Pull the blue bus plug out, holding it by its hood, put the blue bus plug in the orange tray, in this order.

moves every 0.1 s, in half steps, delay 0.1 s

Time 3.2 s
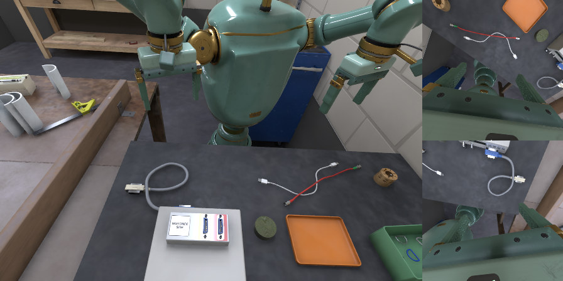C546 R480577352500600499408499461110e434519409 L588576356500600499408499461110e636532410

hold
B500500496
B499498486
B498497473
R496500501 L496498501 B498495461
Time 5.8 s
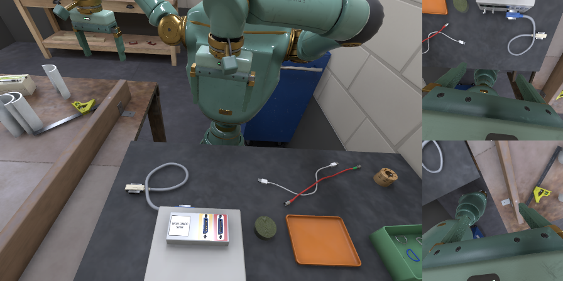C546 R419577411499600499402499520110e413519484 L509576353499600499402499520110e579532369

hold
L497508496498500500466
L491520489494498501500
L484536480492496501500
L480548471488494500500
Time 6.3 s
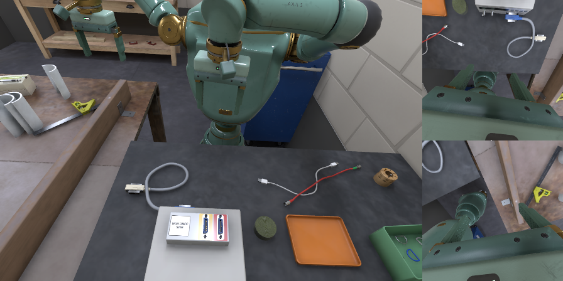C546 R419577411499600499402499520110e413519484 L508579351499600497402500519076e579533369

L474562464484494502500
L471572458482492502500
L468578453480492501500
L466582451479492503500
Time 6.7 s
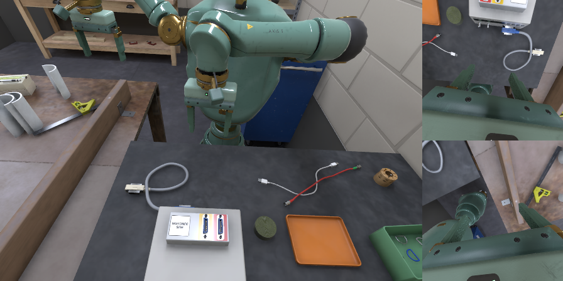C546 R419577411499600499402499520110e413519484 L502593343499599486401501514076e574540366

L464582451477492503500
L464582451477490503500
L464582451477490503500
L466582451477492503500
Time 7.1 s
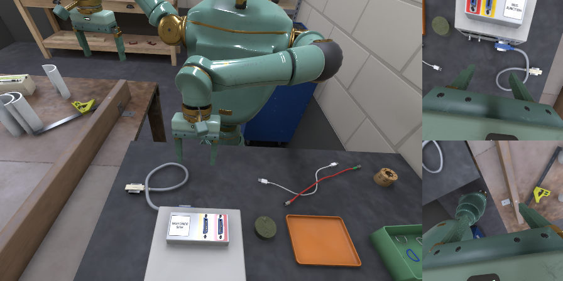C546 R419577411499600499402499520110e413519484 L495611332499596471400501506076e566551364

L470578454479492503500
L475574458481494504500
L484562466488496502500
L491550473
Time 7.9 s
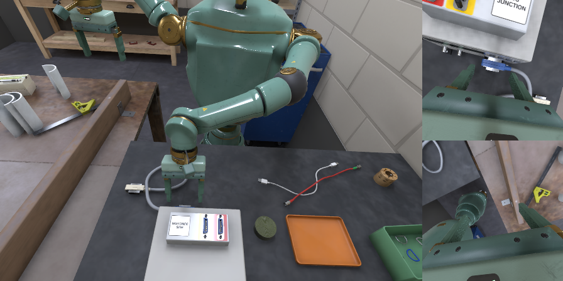C546 R419577410499600499402499520110e413519484 L488635319500591458400500500076e554570366

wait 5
L500498502
hold
hold
hold
L501508496
L501516490500502500500
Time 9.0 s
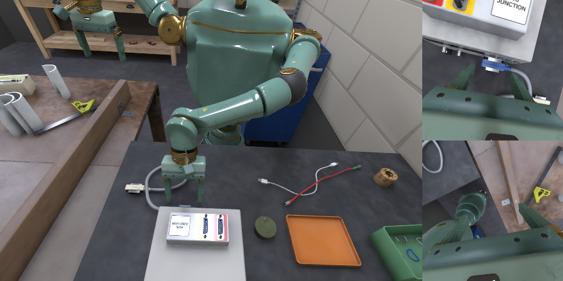C546 R419577411499600499402499520110e413519483 L488635319500591458400500500076e554570366

L502522488
L499524490
L499520492
L499514494
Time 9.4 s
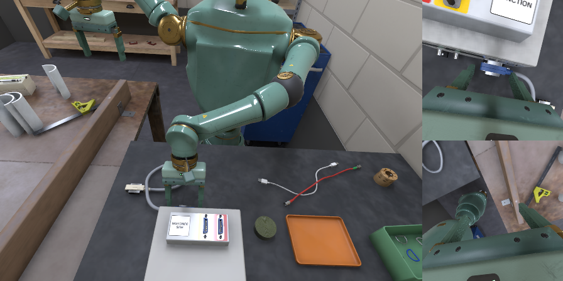C546 R419577410499600499402499520110e413519483 L488639316500591458400500501076e553574367

L501506496
hold
hold
L502500500500500500460
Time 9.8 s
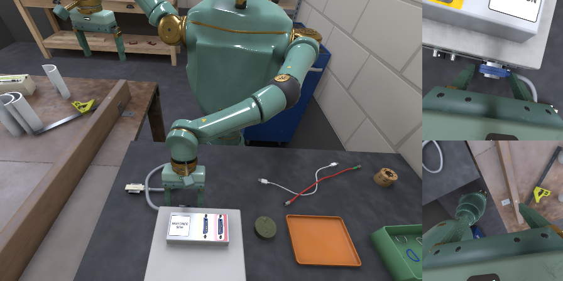C546 R419577411499600499402499520110e413519484 L488641315499591458400500501076e552575367

L502500500500500500460
L502500498498500500460
L500500498498500498490
L500500498500500498490
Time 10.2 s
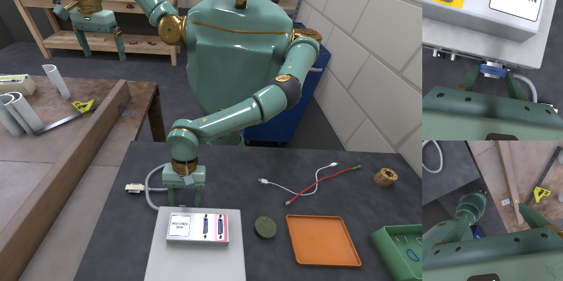C546 R419577411499600499402499520110e413519484 L488641315499591458400500502059e553575367

L502500502500500500490
L501500506500498500500
L501500508500494500500
L501500510500490500500
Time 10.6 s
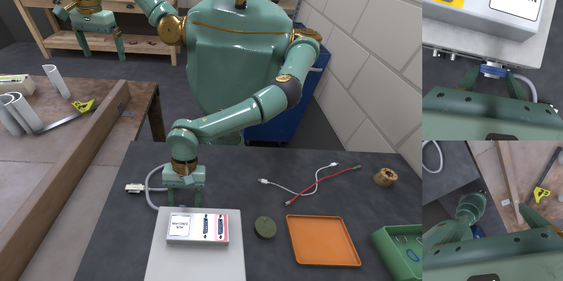C546 R419577410499600499402499520110e413519483 L488641315499590457400500501059e553575367

L500498512502486498500
L500498512502488498500
L502500512502500500500
L502500512502514500500
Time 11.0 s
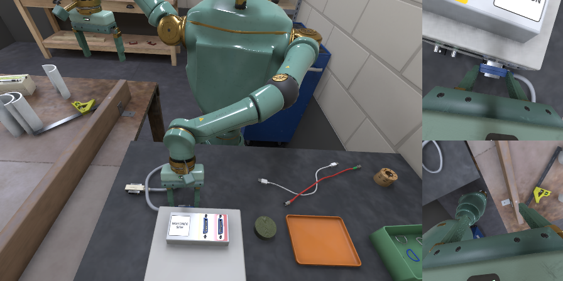C546 R419577410499600499402499520110e413519483 L488641316502590457400500495059e551575368

L502498512504522499500
L502498512504520499500
L500498512502504498500
L498498512502488498500
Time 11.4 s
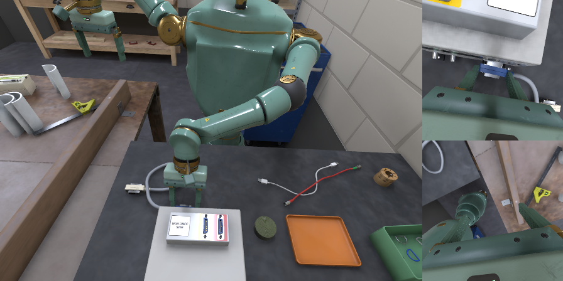C546 R419577410499600499402499520110e413519483 L488641316497590457400500507059e555575366

L498498514502478498500
L500498514502478498500
L500498512502494500500
L502498512504512501500
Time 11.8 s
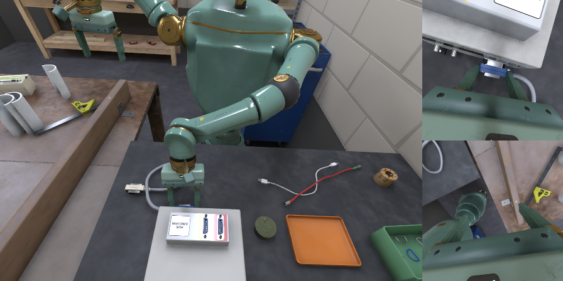C546 R419577410499600499402499520110e413519484 L488641316502590456400500495059e552575367

L502498512504520499500
L500498512504518499500
L500498512502504500500
L498498512502490500500
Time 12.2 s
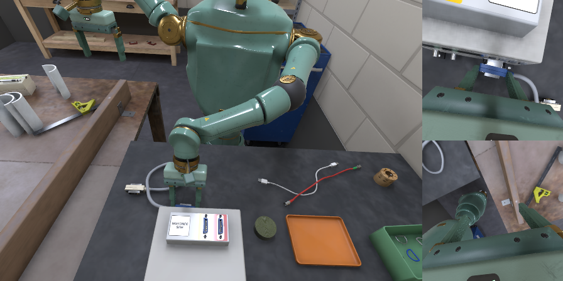C546 R419577410499600499402499520110e413519483 L488641317497590457400500506059e555575366

hold
hold
hold
hold
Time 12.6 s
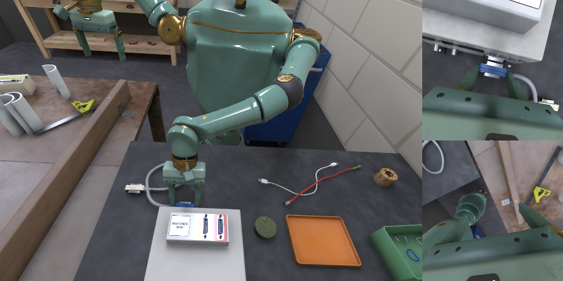C546 R419577411499600499402499520110e413519484 L488641318499591458400500501059e554575366

hold
L501496508
L502492516e502484496
L502480514
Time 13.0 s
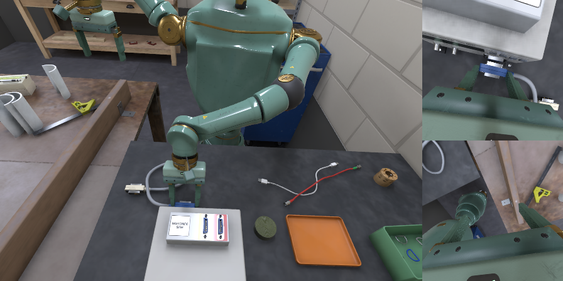C546 R419577411499600499402499520110e413519484 L488641319499591458400500501059e554575366

L501462510
L499440506
L499422506
L499408504
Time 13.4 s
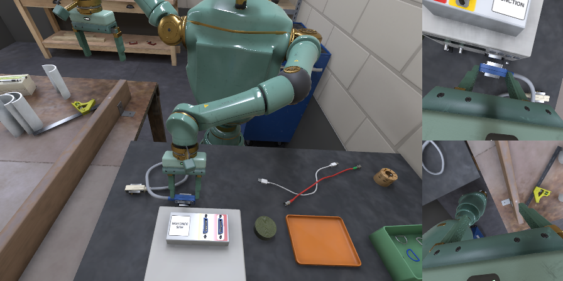C546 R419577410499600499402499520110e413519483 L488631321499591458400500502059e556569365

L499402504500498500500
L499398504
L501400504
L508406501
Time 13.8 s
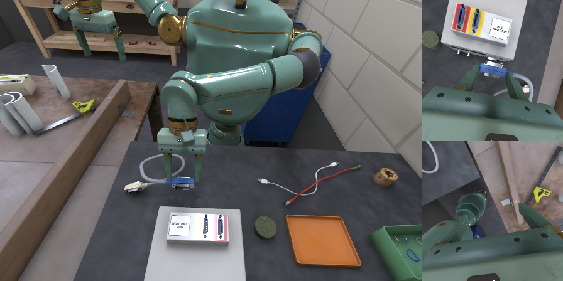C546 R419577410499600499402499520110e413519483 L488610322500590457400500501059e557557366

L516414498
L531430496502502500500
L547446492502506502500e549462492
L569466485502508502500e580474486
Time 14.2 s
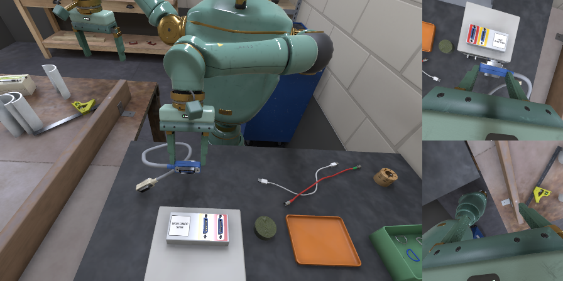C546 R419577411499600499402499520110e413519483 L493594322499591458400500502059e561548367

L587482479502510502500
L600496477501510504500
L604498475501510504500
L606500475502510502500
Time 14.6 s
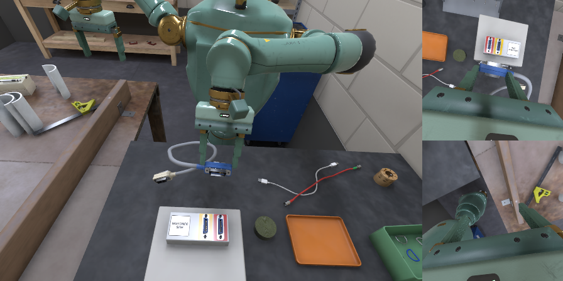C546 R419577410499600499402499520110e413519484 L511590317494590458401498510059e580545363

L604500477502510502500
L604502477502510502500
L604502475504510502500
L604500475504510502500
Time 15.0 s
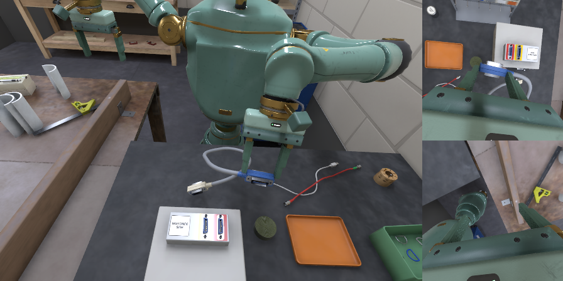C546 R419577410499600499402499520110e413519484 L534590312489590459402496518059e603549364

L604498475501510504500
L604498477499510504500
L604500477502510502500
L604500477502510502500
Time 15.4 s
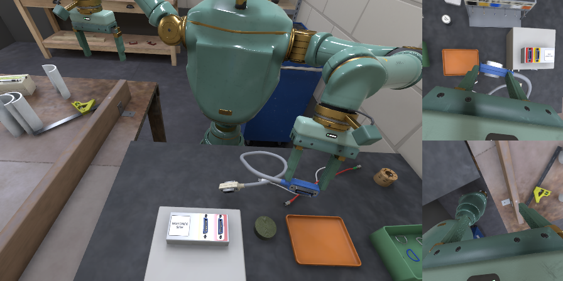C546 R419577410499600499402499520110e413519484 L556590306484590460404494526059e621554368

L602500477501510504500
L594504478501510504500
L581512480502510502500
L556526489
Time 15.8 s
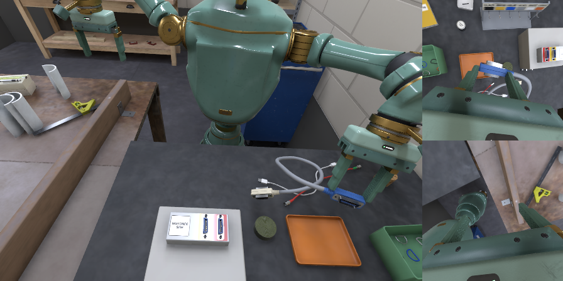C546 R419577411499600499402499520110e413519484 L577591301479590463406492533059e633559375

L531536494500502500500
L512534498
L504526501
L500512502
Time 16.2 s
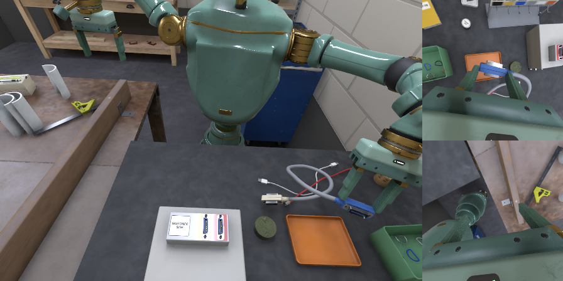C546 R419577410499600499402499520110e413519484 L583598300478590463407492535059e637563377

hold
L500498502
hold
hold
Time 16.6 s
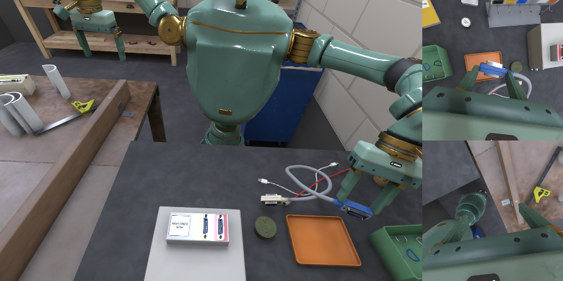C546 R419577410499600499402499520110e413519484 L583599300478590463407492535059e637564377

hold
hold
hold
hold
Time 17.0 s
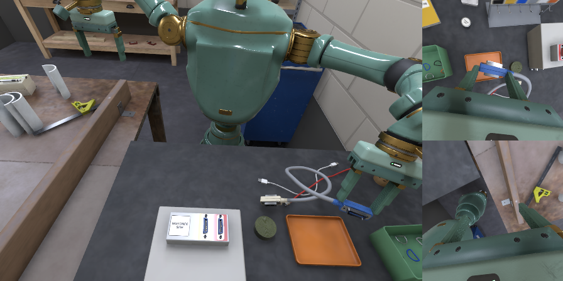C546 R419577410499600499402499520110e413519484 L583600300478590463407492535059e637564377

L500498502
hold
hold
hold
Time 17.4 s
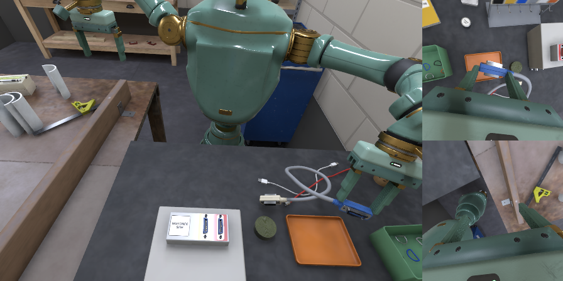C546 R419577410499600499402499520110e413519484 L583600300478590463407492535059e637564377

hold
hold
hold
hold
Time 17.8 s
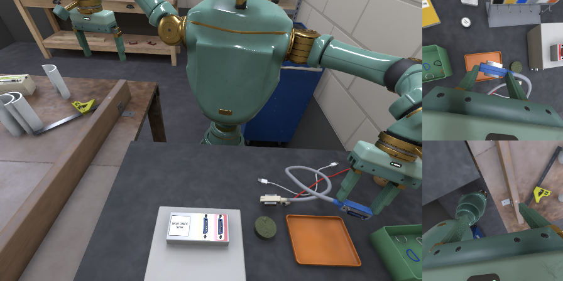C546 R419577410499600499402499520110e413519484 L583600300478590463407492535059e637564377

hold
L500510502
L500524500
L500540500500500502500
L498552500
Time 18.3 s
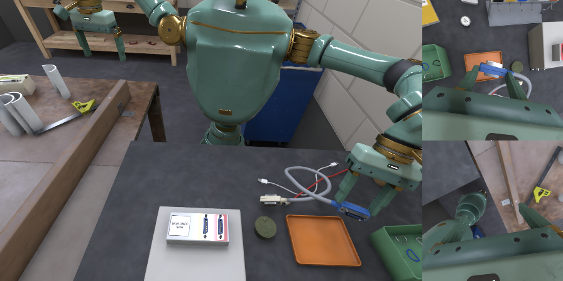C546 R419577411499600499402499520110e413519484 L583602300478590463407492535059e637565377

L498564500
L498570498
L498572498e500522500
L498572500
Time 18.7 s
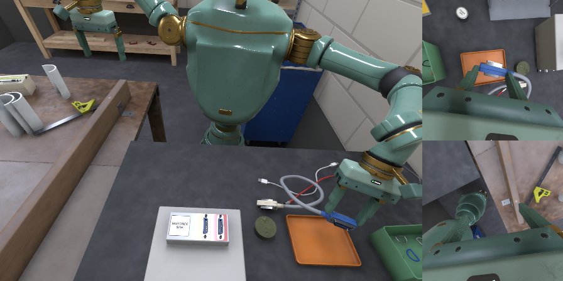C546 R419577410499600499402499520110e413519484 L583616299478590463407491535059e638571377

L498572500
L498570500
L500564500
L500556500
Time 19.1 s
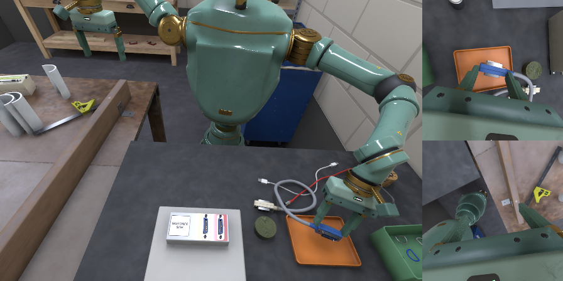C546 R419577410499600499402499520110e413520484 L582631298478590463407491535059e637577377

L500544500
L498532502
L500522502
L502518502
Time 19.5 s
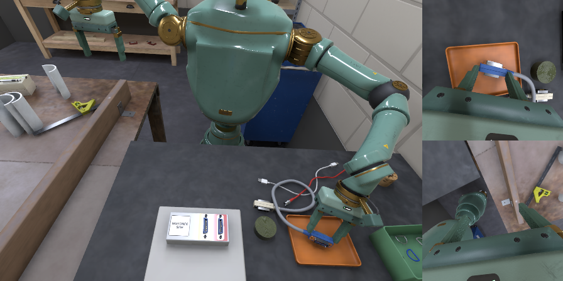C546 R419577410499600499402499520110e413520484 L582642298478590463407491535059e636581377

L502510500
hold
hold
hold
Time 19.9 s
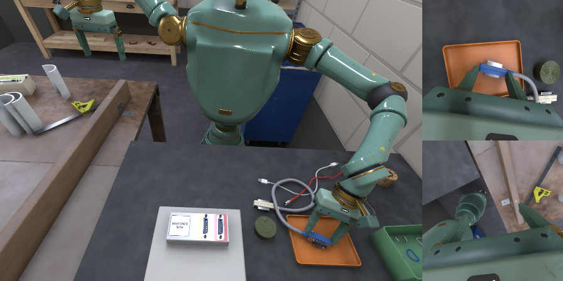C546 R419577411499600499402499520110e413519484 L582644298477590463407491535059e636582377

hold
L500500500
hold
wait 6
L500500500500500500521
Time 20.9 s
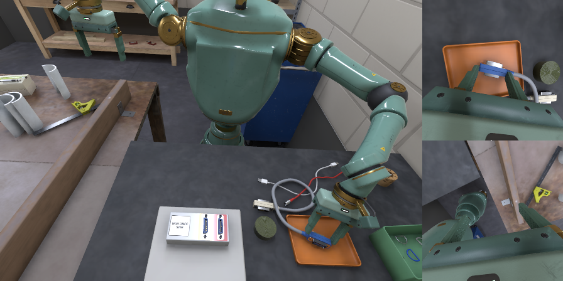C546 R419577411499600499402499520110e413520484 L582643298477590463407491535059e635582377

hold
hold
hold
L500496502
L501488504
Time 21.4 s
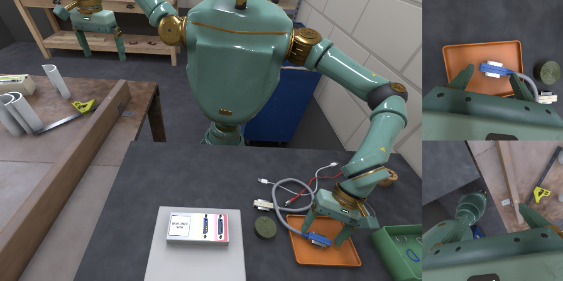C546 R419577410499600499402499520110e413520484 L582644298478590463407491535080e635582376

L503478506
L507460509
L507444511
L508430513
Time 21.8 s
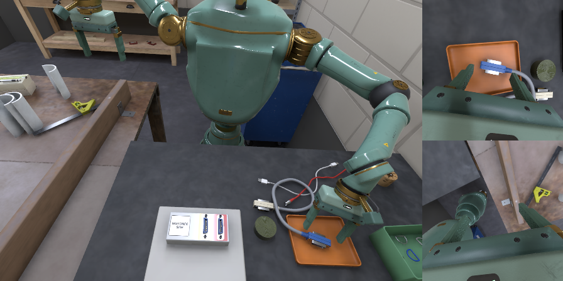C546 R419577410499600499402499520110e413520484 L583639299478590463407491535080e637580378

L508422513
L508428513
L507440511
L505458509
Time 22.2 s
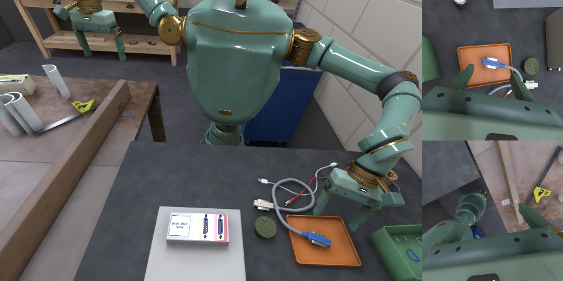C546 R419577411499600499402499520110e413519484 L585624302478590463407491535080e641574380

L503472504
L502486502
hold
hold
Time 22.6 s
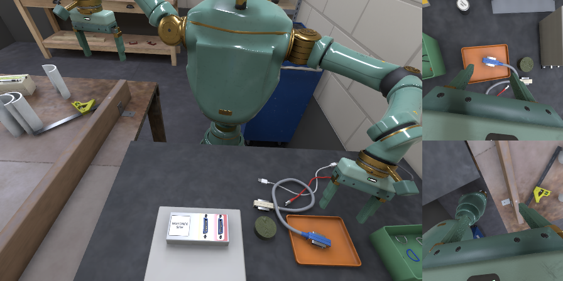C546 R419577411499600499402499520110e413519484 L585617303478590463407491535080e642572381

hold
hold
hold
hold
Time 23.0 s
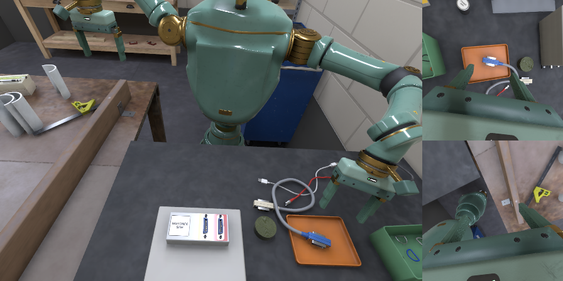C546 R419577411499600499402499520110e413520484 L585617303478590463407491535080e642572381

hold
hold
hold
hold
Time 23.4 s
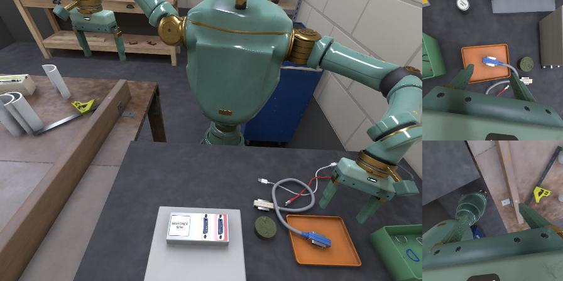C546 R419577411499600499402499520110e413520484 L585617303478590463407491535080e642572381

done
